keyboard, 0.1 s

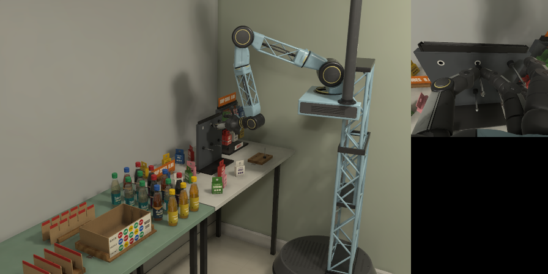R 70 835 2746, -74 26 62, 64 -3 77, 0, tips 0 -11 175, 30 95 176, 0 10 179, -30 95 176. Base. Camera 1901, 0 31 95, 100 0 0

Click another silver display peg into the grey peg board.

> d3 s2 index 0 -1 1
